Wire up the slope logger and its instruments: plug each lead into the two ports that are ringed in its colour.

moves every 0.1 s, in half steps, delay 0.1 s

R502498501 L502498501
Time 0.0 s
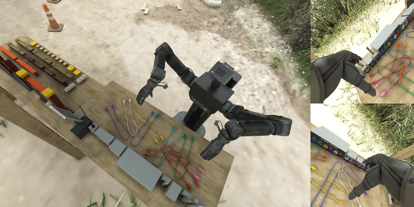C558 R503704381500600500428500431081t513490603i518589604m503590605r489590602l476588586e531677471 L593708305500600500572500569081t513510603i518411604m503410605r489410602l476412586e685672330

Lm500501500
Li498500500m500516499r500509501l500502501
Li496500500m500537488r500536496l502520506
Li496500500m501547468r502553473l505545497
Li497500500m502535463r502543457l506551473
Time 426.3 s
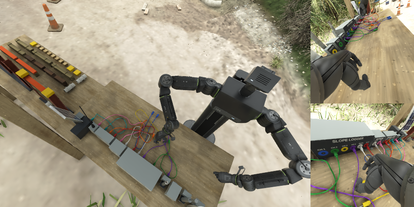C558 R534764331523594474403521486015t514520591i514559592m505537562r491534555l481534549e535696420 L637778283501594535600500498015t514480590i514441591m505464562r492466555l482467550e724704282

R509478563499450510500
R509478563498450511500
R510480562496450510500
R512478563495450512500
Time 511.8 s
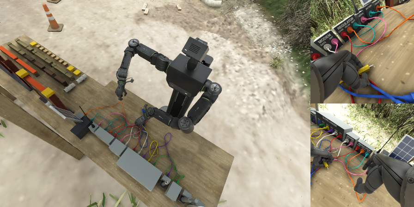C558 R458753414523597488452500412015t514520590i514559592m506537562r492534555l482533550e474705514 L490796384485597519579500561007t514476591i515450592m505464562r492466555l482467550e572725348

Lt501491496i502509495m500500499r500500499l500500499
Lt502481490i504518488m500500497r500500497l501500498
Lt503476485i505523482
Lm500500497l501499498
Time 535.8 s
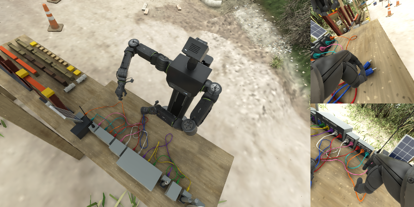C558 R458753414523597488452500412015t514520590i514559592m506537562r492534555l482533550e474705514 L502788406504597524599500484000t514466590i516457590m506463556r492466550l482466545e577722343

L504492501500460500500r499500501
L503498500500450500500
L504502501499448502500
L503502500499446502500e506550524
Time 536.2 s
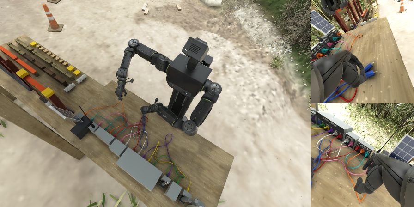C558 R458753414523597488452500412015t514520590i514559592m506537562r492534555l482533550e474705514 L502787406499597524600500504000t514466590i516457591m506463557r491466551l482466546e579729345

L502504501499446502500
L503504503500446500500
L503504503500448500500
L504504501500448500500e490536533
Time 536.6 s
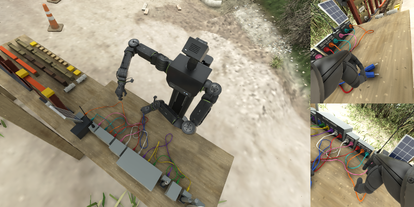C558 R458753414523597488452500412015t514520590i514559592m506537562r492534555l482533550e474705514 L502788406492597523594500533000t514466590i516457591m506463557r491466551l482466546e579737349

L504504501499448502500
L503504503499446502500e474514533
L503502505500448500500e435448520
L502502504500448500500e398382517
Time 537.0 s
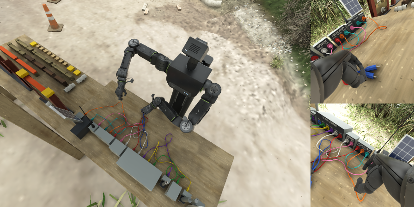C558 R458753414523597488452500412015t514520590i514559592m506537562r492534555l482533550e474705514 L502788406486597520581500559000t514466590i516457591m506463557r491466551l482466546e576739354

L503502500500448500500e379344530
L504504495498446499500e386344549
L505504494498446499500e403370569
L505504494498446499500e422398578
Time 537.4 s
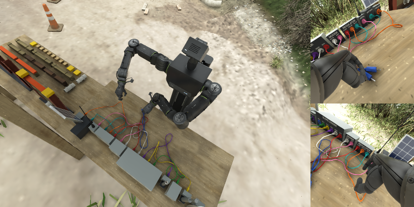C558 R458753414523597488452500412015t514520590i514559592m506537562r492534555l482533550e474705514 L502789407481597515562500579000t514466590i516457591m506463557r491466551l482466546e558716359

L504502495500452500500e445428566
L503500497500468500500
hold
hold
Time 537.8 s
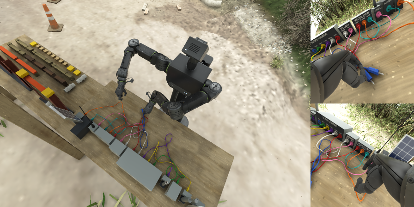C558 R458753414523597488452500412015t514520590i514559592m506537562r492534555l482533550e474705514 L502790406478597510541500591000t514466590i516457591m506463557r491466551l482466546e551707367

hold
L503500500
hold
hold
L503500500501496498500
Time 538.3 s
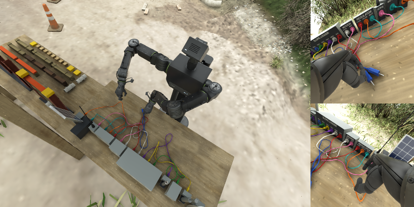C558 R458753414523597488452500412015t514520590i514559592m506537562r492534555l482533550e474705514 L502790406478597510540500592000t514466590i516457591m506463557r491466551l482466546e551707368

hold
L503498500
hold
hold
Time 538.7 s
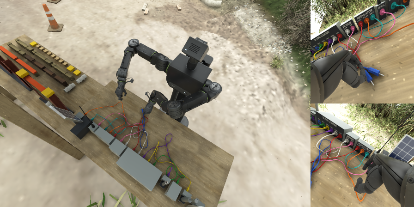C558 R458753414523597488452500412015t514520590i514559592m506537562r492534555l482533550e474705514 L502790406478597510539499592000t514466590i516457591m506463557r491466551l482466546e551708367

hold
L503500497502498501500e499496502
hold
hold
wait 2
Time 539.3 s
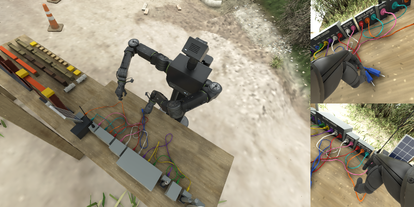C558 R458753414523597488452500412015t514520590i514559592m506537562r492534555l482533550e474705514 L502790405478597510538499593000t514466590i516457591m506463557r491466551l482466546e551707367

L503486500500498500500
L503484500502496501500e497490503
hold
hold
L503498500500500500500
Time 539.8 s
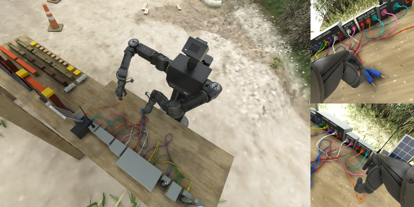C558 R458753414523597488452500412015t514520590i514559592m506537562r492534555l482533550e474705514 L502788405477597511536498593000t514466590i516457591m506463557r491466551l482466546e551706367

hold
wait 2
L503498500500498500500
hold
hold
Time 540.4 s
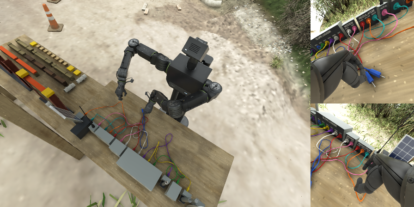C558 R458753414523597488452500412015t514520590i514559592m506537562r492534555l482533550e474705514 L502788405477597510536498593000t514466590i516457591m506463557r491466551l482466546e551705367

hold
L501500498502496501500
hold
hold
hold
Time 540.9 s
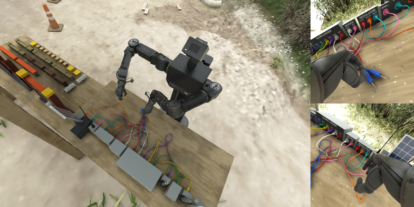C558 R458753414523597488452500412015t514520590i514559592m506537562r492534555l482533550e474705514 L502788405477597511534498594000t514466590i516457591m506463557r491466551l482466546e551706367

hold
L504498501504508498500t501500501i500499501m500500501
L506496500510516495500t499512506i498487506m500500502r500500502l500500501e516510472
L505494497515526492500t499523507i497473507r500499503l500500502e532514448
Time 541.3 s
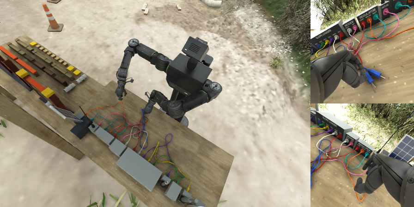C558 R458753414523597488452500412015t514520590i514559592m506537562r492534555l482533550e474705514 L502788405478597513537496593000t514469592i516453593m506463558r491466551l482466546e552706366

L505494494519532490500t498525505i497471505m500500502l500500502e541526440
L507492495520538489500t499518502m500500504r500500502e547524437
L505492497520542489500t499511500l500500501e548526441
L507492498520544489500i500498500e549528447
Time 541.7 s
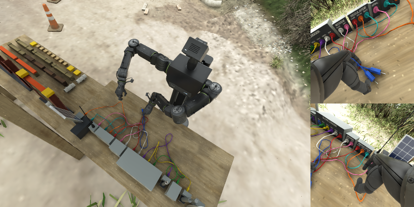C558 R458753414523597488452500412015t514520590i514559592m506537562r492534555l482533550e474705514 L503787405488596526553484583037t513494597i513425598m506463562r491465554l481466549e559709356

L507492498518544489500r500501501e546526453
L505490497515544489500e543524460
L505490497512546489500e535522469
L505490497509546492500e534524474
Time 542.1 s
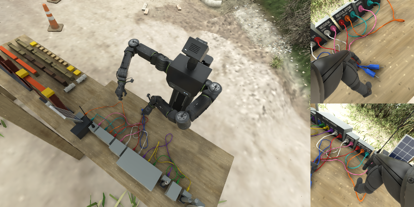C558 R458753414523597488452500412015t514520590i514559592m506537562r492534555l482533550e474705514 L504786405502593536570473566040t512497597i513425598m506463562r491466555l481466549e566713350

L507492495505548494500e530522478
L508492497503548497500e523512483
L507492498502550501500
L507492498499548504500
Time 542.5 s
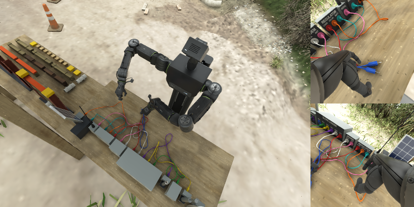C558 R458753414523597488452500412015t514520590i514559592m506537562r492534555l482533550e474705514 L505785404514592536584470545040t512497597i513425598m506463562r491466555l481466549e570715347

L507492498496548510500
L508492497495546515500
L510492498496546517500
L508492499496544520500
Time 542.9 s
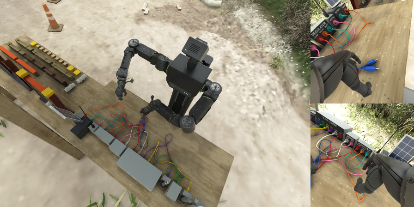C558 R458753414523597488452500412015t514520590i514559592m506537562r492534555l482533550e474705514 L506784404517594530594476523040t512497597i513425598m506463562r491466555l481466549e572714344

L507492498497544521500
L507492498500542524500e521490481
L508492499500542524500e520488483
L507492498502536523500e519490484
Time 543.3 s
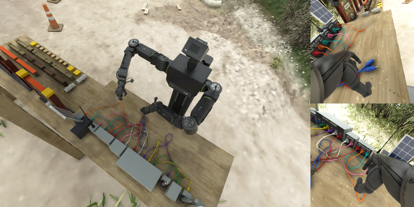C558 R458753414523597488452500412015t514520590i514559592m506537562r492534555l482533550e474705514 L506783403512596526599488500040t512497597i513425598m506463562r491466555l481466549e575712342

L506494500501530520500e517492486
L506496500503522515500
L506496500502518513500
hold
